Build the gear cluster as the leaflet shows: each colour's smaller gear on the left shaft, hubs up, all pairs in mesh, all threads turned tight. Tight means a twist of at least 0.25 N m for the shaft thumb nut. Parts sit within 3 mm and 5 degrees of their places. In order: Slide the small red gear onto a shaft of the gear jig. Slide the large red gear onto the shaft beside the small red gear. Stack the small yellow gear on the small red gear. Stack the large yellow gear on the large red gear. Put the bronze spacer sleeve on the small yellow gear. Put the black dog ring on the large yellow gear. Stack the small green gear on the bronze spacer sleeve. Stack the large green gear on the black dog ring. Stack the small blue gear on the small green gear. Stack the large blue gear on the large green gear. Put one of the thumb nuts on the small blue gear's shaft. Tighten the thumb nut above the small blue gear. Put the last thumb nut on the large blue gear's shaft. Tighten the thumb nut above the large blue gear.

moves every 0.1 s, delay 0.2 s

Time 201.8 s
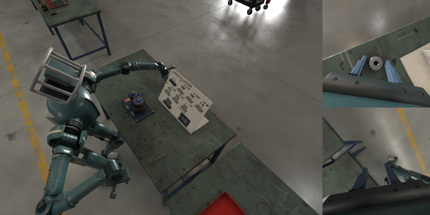C553 R451748312500600500403500474047e387716278 L527803544550587499498500400053e431737519

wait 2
L500500500500500500460
L500500500500500500460
L500500500500500500460
L500500500500500500460
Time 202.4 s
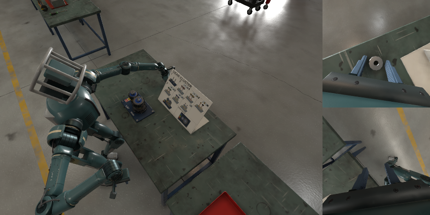C553 R451748312500600500403500474047e387716278 L527804544550587499498500400052e431737518

L500500500500500500490
L500500500500500500490
L500498500500500500490
L499493500
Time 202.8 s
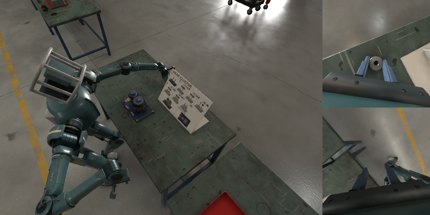C553 R451748312500600500403500474047e387716278 L527804544550587499498500400036e431737518

L498484500500502500500
L491472498500508500500
L483463495500514500500
L473461491499517500500
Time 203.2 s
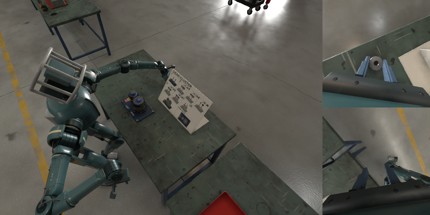C553 R451748312500600500403500474047e387716278 L526799544550587498495500400036e429735521

L466464486499518500500
L461468482499519501500
L460471478499519501500
L460475474499520500500
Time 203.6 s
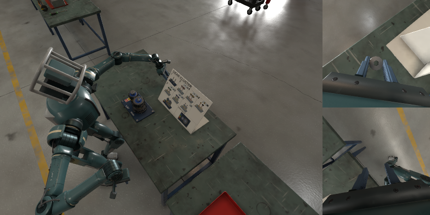C553 R451748312500600500403500474047e387716278 L513782539548587486470501405036e415727535

L462478470499519500500
L463480466499519501500
L464482462499519501500
L467484459499519500500
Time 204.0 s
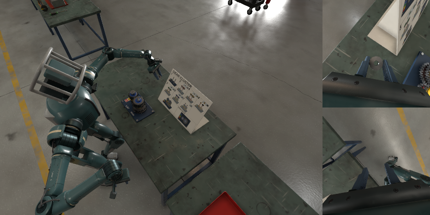C553 R451748312500600500403500474047e387716278 L495772528542587473444501417036e399723543

L469486456500520500500
L472488454499520500500
L475489453499519501500
L476491452500519501500e504497500
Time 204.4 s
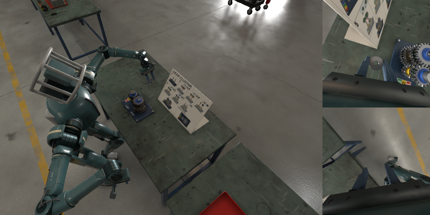C553 R451748312500600500403500474047e387716278 L481765509532587462423501437036e390721546

L478492451499519500500e508497499
L479494451499519500500e512498498
L479496451500519500500e515499496
L479497454499518500500e516500496
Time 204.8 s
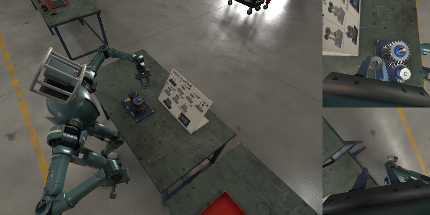C553 R451748312500600500403500474047e387716278 L470762488520587454408500461036e391720545

L479499460499515501500e516500496
L482500471500510501500
L488500482500505500500
L494500492
